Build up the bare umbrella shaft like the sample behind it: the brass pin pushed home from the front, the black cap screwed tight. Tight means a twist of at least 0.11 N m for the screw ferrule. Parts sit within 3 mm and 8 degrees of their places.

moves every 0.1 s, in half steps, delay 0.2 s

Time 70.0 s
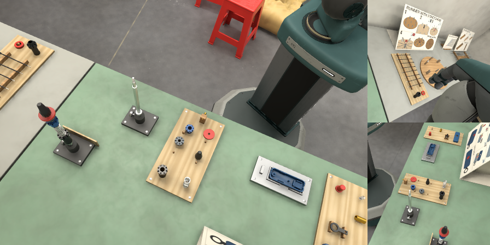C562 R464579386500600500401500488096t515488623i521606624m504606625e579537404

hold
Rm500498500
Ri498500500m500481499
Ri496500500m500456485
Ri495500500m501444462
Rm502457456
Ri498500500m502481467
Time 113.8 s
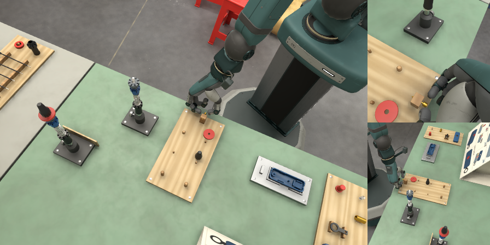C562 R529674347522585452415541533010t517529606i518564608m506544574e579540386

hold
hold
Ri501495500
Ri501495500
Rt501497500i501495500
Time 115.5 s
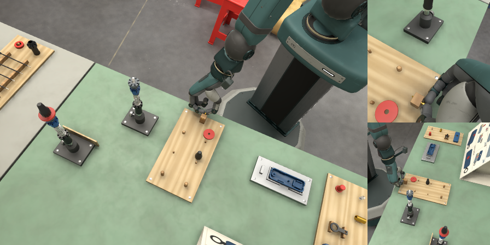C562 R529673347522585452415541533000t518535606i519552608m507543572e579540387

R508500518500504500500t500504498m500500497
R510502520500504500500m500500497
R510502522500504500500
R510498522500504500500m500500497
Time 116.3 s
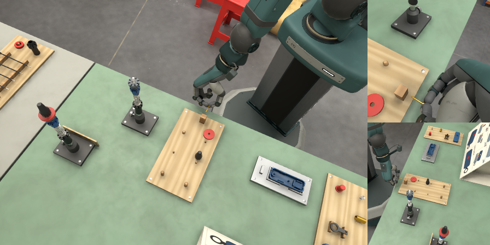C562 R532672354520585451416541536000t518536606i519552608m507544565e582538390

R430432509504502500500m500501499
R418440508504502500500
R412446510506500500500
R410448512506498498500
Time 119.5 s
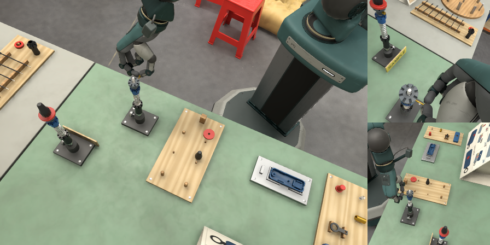C562 R483635350519588457413535534000t517535606i519552608m507545563e575541393

hold
Rt500503499i500497499
R500500500t500503499
hold
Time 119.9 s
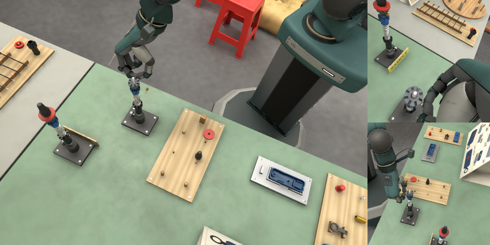C562 R482635348519588457413536534000t518538605i520550607m507545563e574542392

Rt501504499
hold
hold
Rt500502500i500499500
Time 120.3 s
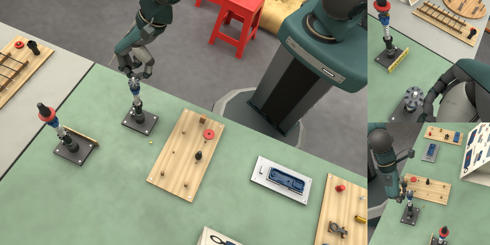C562 R482635348519588457413536534000t517538605i520549607m507545563e574542392

Rm500500502
hold
R510502510t500501499i500500499m500500503
R524504526500502500500t500497500i499506500m500500504
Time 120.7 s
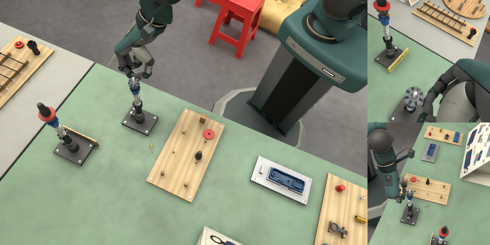C562 R482635348519588457413536534000t517538606i519550608m507544563e574542392

R546512519500498502500t501493501i499511500
R568528491500488506500t500493502i498511500m499499507
R579540469502478508500t500495500i499508500
R579546459502472510500m500500505
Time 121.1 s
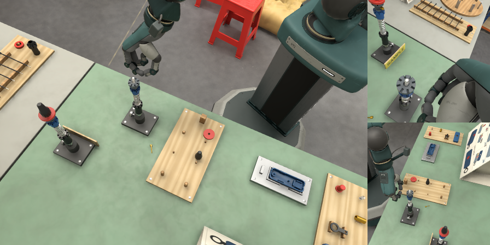C562 R487636352519588457413535534000t517536606i519555608m507544568e578539394

R563552451504468514500
R539558443504462520500
R509560440506460526500m500500501
R485558444505460530500
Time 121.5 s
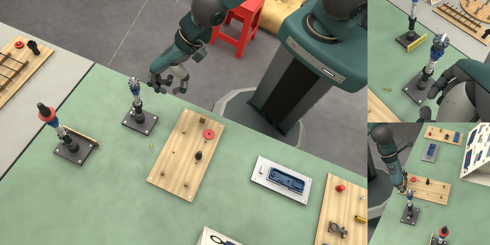C562 R503646344519591463405526516007t517531606i518563608m506544573e584537392

R471558447505464532500
R465560449505468530500
R465562459506476524500
R469560471502486516500
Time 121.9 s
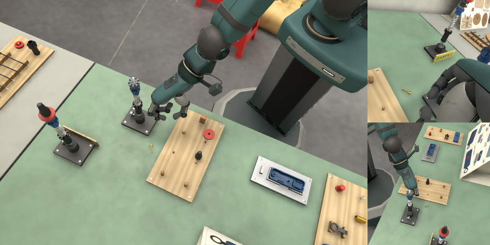C562 R501659332509595472401505487007t517531606i518563608m507544574e576543384

R474554482500494508500
R480546490
R486530496
R494512500
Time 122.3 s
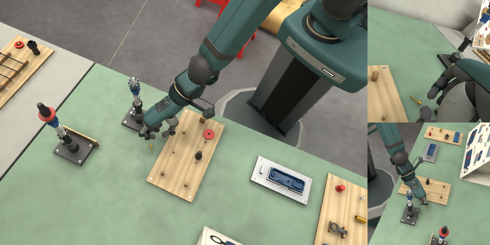C562 R494673326500597475403494475007t517531606i518563608m507544574e566553377

hold
hold
R498502500
R488512494
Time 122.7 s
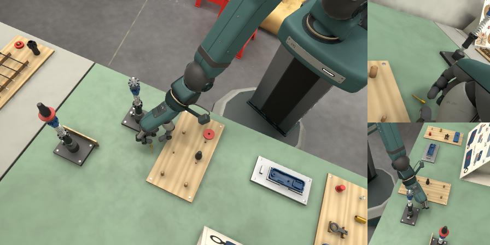C562 R493676325500597475403493475007t517531606i518563608m507544574e563557375

R480520490
R482522492
R492520498
R498510500
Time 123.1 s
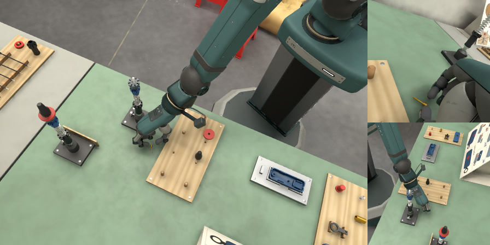C562 R490680324500597475403494475007t517531606i518563608m507544574e561559374

hold
R500502500500500500500
Rt500500501
Rt500504501i500496500
hold
Rt500504500i500496500
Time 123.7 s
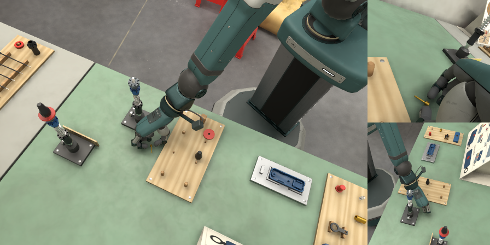C562 R489681323500597475403493475007t517532606i518563608m507544574e560561373

Ri500495500
hold
Rt500501500i501495500
Rt500496501i501495500
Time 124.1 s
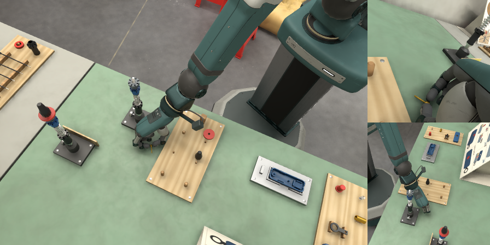C562 R489681323500597475403493475000t518536606i518558608m507544574e560561373

Ri501495500
Rt500500499i500498499m500500499
Rt500502499i500499498m500500497
R500500500t500504499i500499498
